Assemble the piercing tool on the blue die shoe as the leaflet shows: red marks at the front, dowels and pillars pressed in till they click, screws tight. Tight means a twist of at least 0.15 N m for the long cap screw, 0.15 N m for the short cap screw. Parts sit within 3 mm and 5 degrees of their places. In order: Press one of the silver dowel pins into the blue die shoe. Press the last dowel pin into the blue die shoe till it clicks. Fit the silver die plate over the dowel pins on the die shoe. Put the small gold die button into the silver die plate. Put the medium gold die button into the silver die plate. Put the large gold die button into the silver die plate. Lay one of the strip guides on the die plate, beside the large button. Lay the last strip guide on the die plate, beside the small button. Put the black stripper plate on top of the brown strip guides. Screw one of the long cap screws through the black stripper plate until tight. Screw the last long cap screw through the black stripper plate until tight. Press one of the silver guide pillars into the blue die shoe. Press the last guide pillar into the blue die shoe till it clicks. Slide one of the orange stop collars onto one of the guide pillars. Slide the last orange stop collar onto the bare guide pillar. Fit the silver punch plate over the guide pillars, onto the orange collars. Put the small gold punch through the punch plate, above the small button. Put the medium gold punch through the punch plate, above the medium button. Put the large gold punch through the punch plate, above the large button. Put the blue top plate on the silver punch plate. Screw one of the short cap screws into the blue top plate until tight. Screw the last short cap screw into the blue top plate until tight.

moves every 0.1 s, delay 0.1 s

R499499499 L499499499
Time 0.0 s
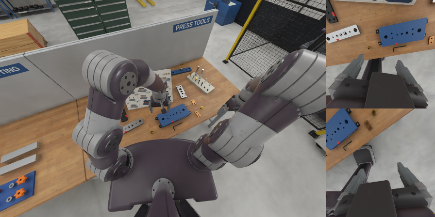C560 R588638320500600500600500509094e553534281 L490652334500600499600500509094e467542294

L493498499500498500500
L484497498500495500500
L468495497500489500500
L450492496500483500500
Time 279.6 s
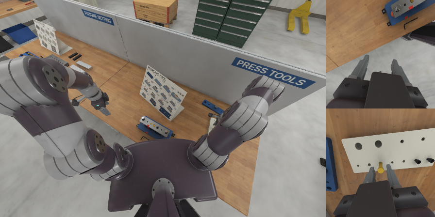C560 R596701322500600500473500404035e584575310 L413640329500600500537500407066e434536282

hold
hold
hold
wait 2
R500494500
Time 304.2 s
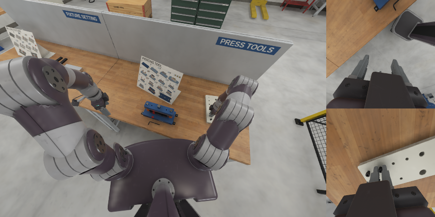C560 R597707353500600500533500594012e580587325 L413640329500600500537500407066e434536282

R499484499
R497483500500499500500
R488481505500493500500
R477478513500486500500
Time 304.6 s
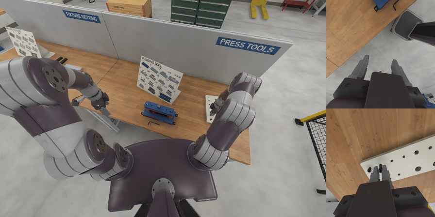C560 R596701353500600500531500595012e579583324 L413640329500600500537500407066e434536282

R464472520500478500500
R455466524500472501500
R451463526500470501500
R451463526500470501500
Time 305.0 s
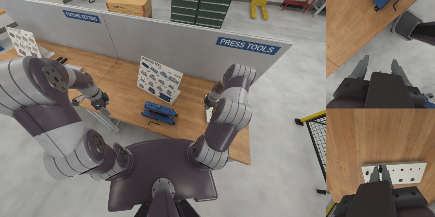C560 R581689362500600500497500600012e568574326 L413640329500600500537500407066e434536282

R449468523500470501500
R446474521500469501500
R441481517500469500500
R438487513500469500500
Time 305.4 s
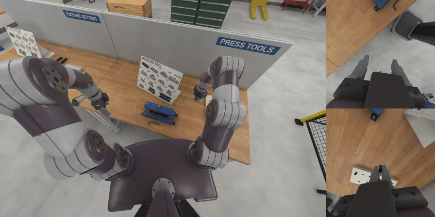C560 R555676373501600500449501586012e549565327 L413640329500600500537500407066e434536282

R436493509500469501500
R435498506500470501500
R434500503500470501500
R434499501500469501500
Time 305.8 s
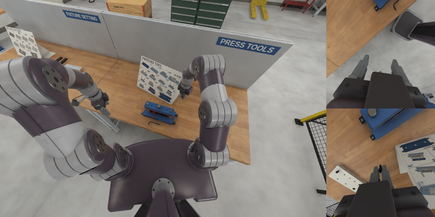C560 R531674376501600500420501560012e537565328 L413640329500600500537500407066e435536281

R434499496500469501500
R435499491501469501500
R436499485501469502500
R437500480500470502500
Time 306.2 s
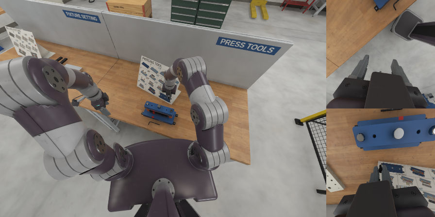C560 R504674373501600501402501518012e521567327 L413640329500600500537500407066e435536281

R441500479500472501500
R447500480500474501500
R458499484500479501500
R471499488500485501500
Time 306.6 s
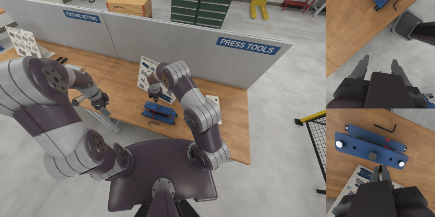C560 R480674366501600501402501479012e508569322 L413640329500600500537500407066e435536282

R485500493500492501500
R495500497500497501500
R499499499
hold
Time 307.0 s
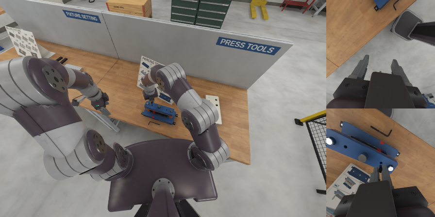C560 R474674363500600501405500468012e503570320 L413640329500600500537500407066e435536282

hold
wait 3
R503499499
hold
hold
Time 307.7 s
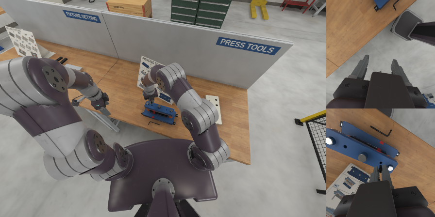C560 R474674363500600501405500468012e503570320 L413640329500600500537500407066e435536282

hold
R500505499
R499511499
R499512499
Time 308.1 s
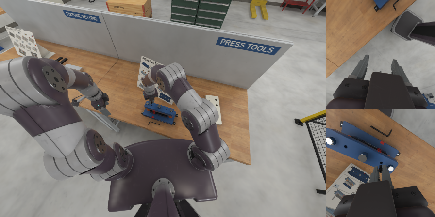C560 R474676363500600501405500468012e503571321 L413640329500600500537500407066e435536282

R500511499500500500500
R501510499
R502510499
R501509499
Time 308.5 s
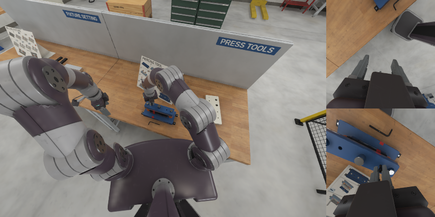C560 R473680363500600500405500468012e502574322 L413640329500600500537500407066e435536281

R501508499
hold
R501501499
hold
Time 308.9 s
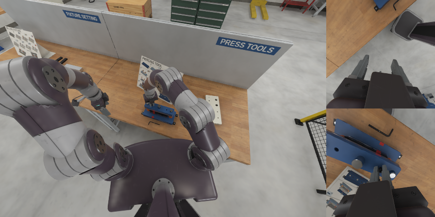C560 R473684363500600500405500468012e501576323 L413640329500600500537500407066e435536282

hold
R501501499500523500500
R501501499500546500500
R501501499500555500500
R501501499500556501500
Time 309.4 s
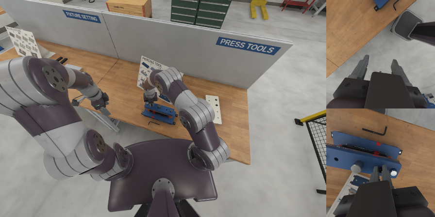C560 R473683363500600500400500500012e501576323 L413640329500600500537500407066e435536282

R501501499500556501500
R501501499500556501500
R501501499500556501500
R501501499500557501500
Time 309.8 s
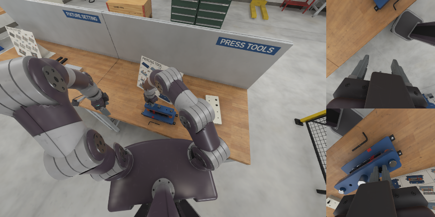C560 R473684363500600501432500573012e501576323 L413640329500600500537500407066e435536282

R501501499500557501500
R501501499500556501500
R501501499500556501500
R501500499500556501500
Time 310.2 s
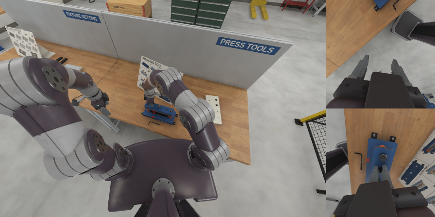C560 R473684363500600501508499600012e501576323 L413640329500600500537500407066e435536282

R501500499500556501500
R501500499500556501500
R501500499500556501500
R501500499500556501500
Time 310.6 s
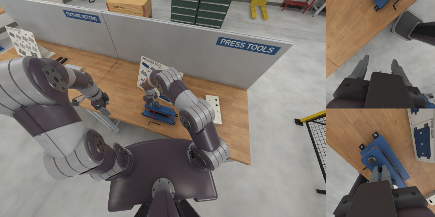C560 R473684363500600501579499562012e501576323 L413640329500600500537500407066e435536282

R501500499500556501500
R501500499500556501500
R501500499500556501500
R501500499500555502500
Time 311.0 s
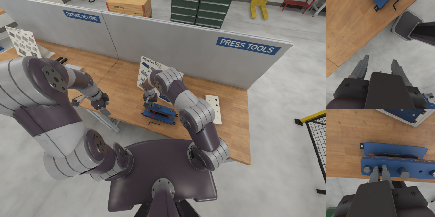C560 R473684363501600500599499483012e501576323 L413640329500600500537500407066e435536282

R501500499500556502500
R501500499500556501500
R501500499500555500500
R501500499500555501500
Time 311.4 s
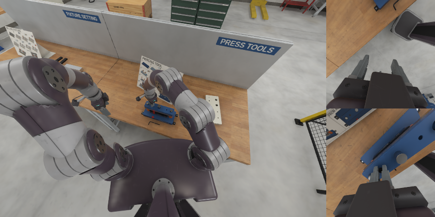C560 R473684363500600500554500416012e501577323 L413640329500600500537500407066e435536282

R501500499501555501500
R501500499500556500500
R501500499500556500500
R501500499500552500500
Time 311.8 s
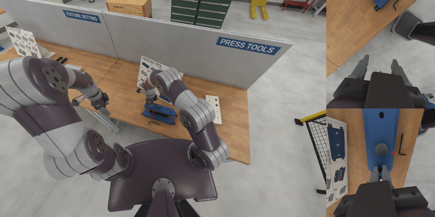C560 R473684363500600500475500403012e501577323 L413640329500600500537500407066e435536282

R501500499500532500500
hold
R501500499501502500500
hold
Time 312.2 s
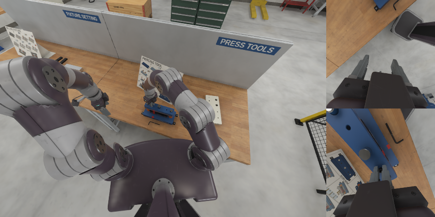C560 R473684363500600500432500426012e501577323 L413640329500600500537500407066e435536282

hold
R501500499500499500510
R501500499500499500508
hold
